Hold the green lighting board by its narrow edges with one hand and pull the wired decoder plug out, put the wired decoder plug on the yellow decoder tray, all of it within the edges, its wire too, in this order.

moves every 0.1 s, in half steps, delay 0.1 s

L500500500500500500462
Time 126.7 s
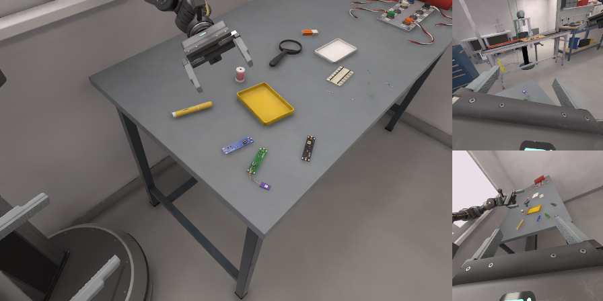C551 R457588289553515584579528445110e386597183 L502597379536513408412536470110e419580472

L507504496503502501500
L517512494506506504500
L534526488511512508500
L549538482514516511500
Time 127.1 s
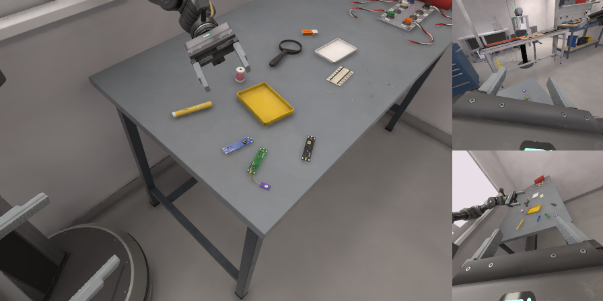C551 R457588290553515584579528445110e386597183 L507601378530520407409534478072e424581469

L562546476518520514500
L567550474521524516500
L569552473523526515500
L560554473523526515500
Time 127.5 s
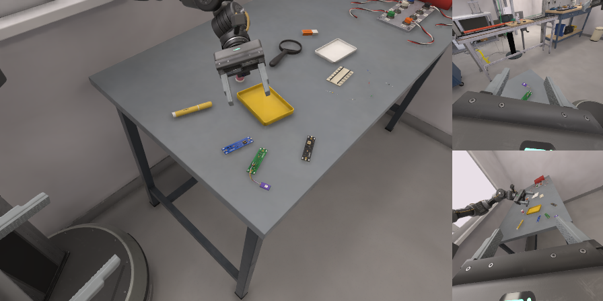C551 R457588290553515584579528445110e386597183 L519611373513533407404527496072e447579454

L548554474525524514500e612430396
L536552478526524512500e599422389
L522554485529524510500e581430384
L509554487529524508500e563452384
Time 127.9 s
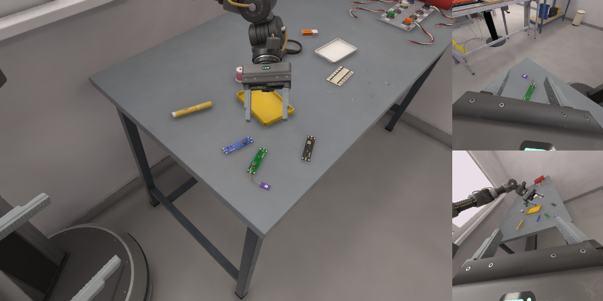C551 R457588289553515584579528445110e386597183 L527623368490551415403515520072e468564430

L498554487528524506500e545472397
L489556487528524506500e532488411
L484552490527524505500e521498421
L484548490525522506500e514504433
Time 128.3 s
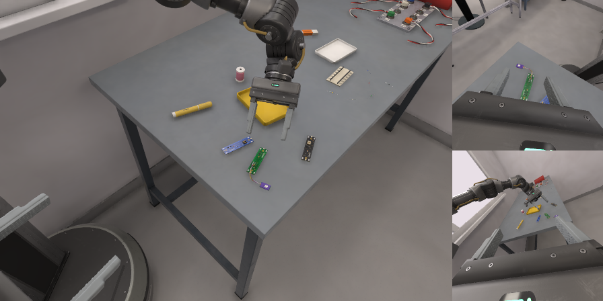C551 R457588289553515584579528445110e386597183 L525634366474565429408506539072e476561410

L488538493520516504500
L491528495513512503500
L495516498507508501500
hold
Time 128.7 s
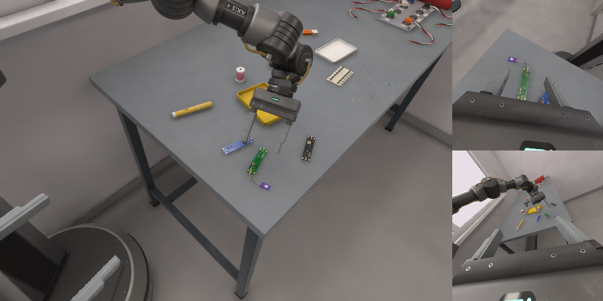C551 R457588289553515584579528445110e386597183 L524639364467571437411500546072e477563402

hold
hold
hold
L500512500500500500462e501506502
L499526498e496518502
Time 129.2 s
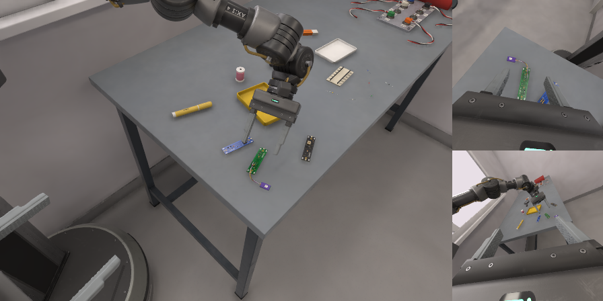C551 R457588289553515584579528445110e386597183 L524640364468571437411500546072e477563402

L499538498e496530493
L499540498e493540486
L498534496500498500500e495532485
L498528496
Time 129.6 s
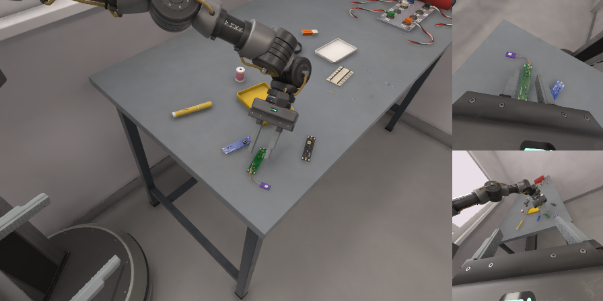C551 R457588289553515584579528445110e386597183 L523648364468571437411500546034e476570400

L499522498
L499518498
L500512500
L500504500
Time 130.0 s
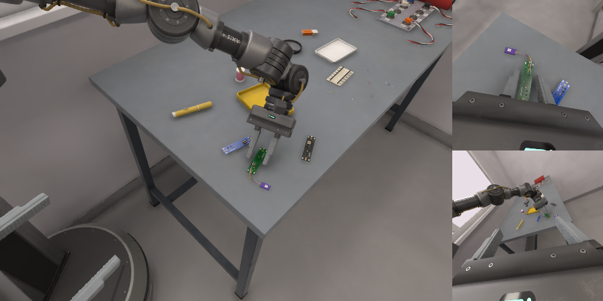C551 R457588289553515584579528445110e386597183 L523651364468571437411500546034e475575397

hold
hold
hold
R500500500500500500460 L500500500500500500466
R500500500500500500460
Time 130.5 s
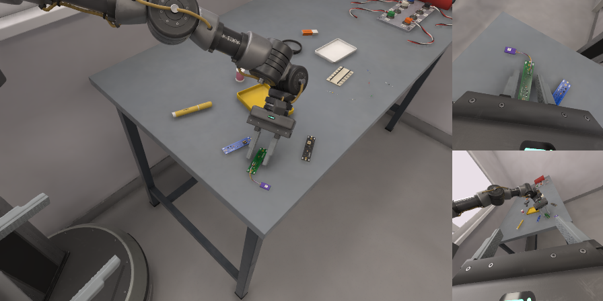C551 R457588289553515584579528445110e386597183 L523651364468571437411500546023e475574397

R500500500500500500460
R500500500500500500460
R500500500500500500460
R498498501500500500463
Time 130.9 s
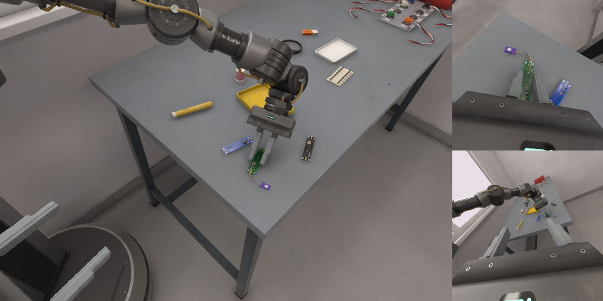C551 R457588289553515584579528445057e386597183 L523651364468571437411500546021e475575397

hold
R500500500
hold
hold
hold
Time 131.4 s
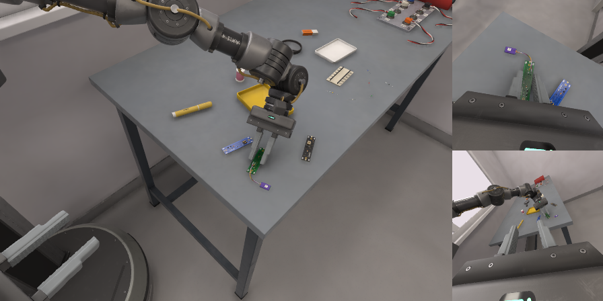C551 R457588289553515584579528445040e386597183 L523651364468571437411500546021e475575397

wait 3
R505502506499498498500 L500492500
R516508519499496498500 L500480500
R528516535498494496500 L501462502
R543524550496490493500 L499446503
